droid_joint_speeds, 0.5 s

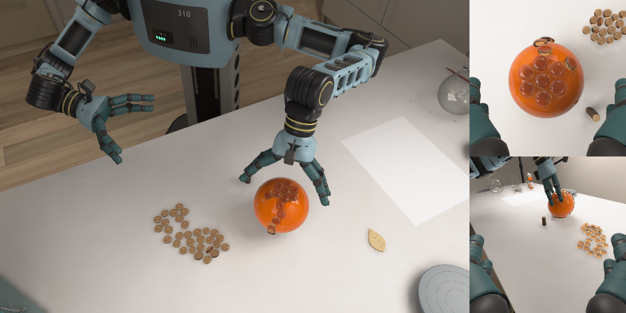R joints 49 27 -40 101 -75 61 -134, 465 59 126, -4 97 -25, 100 5 0, 112, tips 19 -83 120, 19 83 121, -19 83 121, -19 -83 121. L joints 66 84 -48 110 -96 85 -67, 490 410 90, 42 -1 -91, -1 -100 0, 112, tips 19 87 119, 19 -86 119, -19 -86 119, -19 86 119. Torso joints 471. Camera 911 440 719, -59 -20 -79, -32 95 0

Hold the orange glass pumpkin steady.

[0.00, 0.00, 0.00, 0.00, 0.00, 0.00, 0.00, 0.00, 0.000, 0.000, 0.000, 0.000, 0.000, 0.000, 0.000, 0.000, 0.000, 0.000, 0.000, 0.000, -0.12, -0.07, -0.08, -0.07, -0.11, -0.17, 0.00, 0.00, 0.000, 0.000, 0.000, 0.000, 0.000, 0.000, 0.000, 0.000, 0.000, 0.000, 0.000, 0.000, 0.000]
